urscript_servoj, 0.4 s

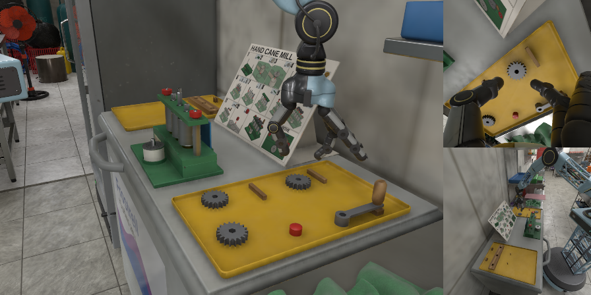R joints 36 52 -13 87 15 43 5, 602 -521 956, 0 1 -100, 51 -86 -1, 54, tips 0 -40 176, 30 122 159, 0 38 178, -30 125 157. Torso joints 630. Base. Camera -67 -924 1286, 65 65 -39, 70 -71 0
servoj([0.6222, 0.9065, -0.2193, 1.5211, 0.2612, 0.7532, 0.0795])
rq_move(164)
set_thumb([0.000, -0.040, 0.176])
set_index([0.030, 0.122, 0.159])
set_middle([0.000, 0.038, 0.178])
set_ring([-0.030, 0.125, 0.157])
set_torso([0.630])
set_base([0.000, 0.000, 0.0000])

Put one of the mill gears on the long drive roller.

servoj([0.6256, 0.9230, -0.2139, 1.5248, 0.2670, 0.7261, 0.0754])
rq_move(163)
set_index([0.030, 0.125, 0.157])
set_base([0.000, 0.000, 0.0001])
